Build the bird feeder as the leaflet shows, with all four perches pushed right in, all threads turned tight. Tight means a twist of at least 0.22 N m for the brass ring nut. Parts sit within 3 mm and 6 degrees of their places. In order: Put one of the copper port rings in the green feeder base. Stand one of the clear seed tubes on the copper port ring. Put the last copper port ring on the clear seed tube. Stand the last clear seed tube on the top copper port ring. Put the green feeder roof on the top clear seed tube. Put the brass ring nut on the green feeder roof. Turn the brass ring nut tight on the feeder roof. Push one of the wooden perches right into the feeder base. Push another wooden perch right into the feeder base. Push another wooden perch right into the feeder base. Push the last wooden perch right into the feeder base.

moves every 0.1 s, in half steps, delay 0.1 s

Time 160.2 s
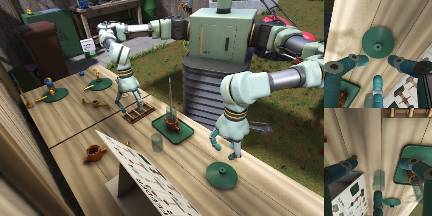C538 R458632419510597478598494518078t500453646i541524647m459523646e427570499 L546629354502600501513500401039t500527647i523487646m476486646e613565372

R450502463506546488500
R448504465506546488500
R450504463504546486500
R450502463504546486500
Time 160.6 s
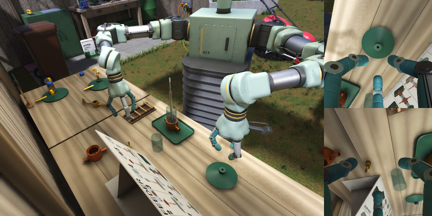C538 R449633413511597479599487491078t500453646i541524647m459523646e428571494 L546630354502600501513500401039t500527647i523487646m476486646e613565372

R450504463502546486500
R450504463502546486500
R448506463502544486500
R450506463500544486500
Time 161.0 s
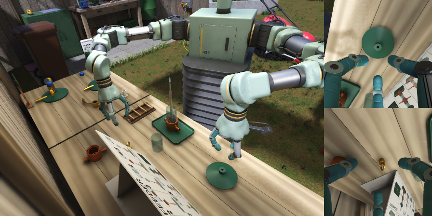C538 R440634407514597478591479465078t500453646i541524647m459523646e429573490 L546629354502600501513500401039t500527647i523487646m476486646e613565372

R450508463500544486500
R450508463498546488500
R452508462498546488500
R452510464496546488500
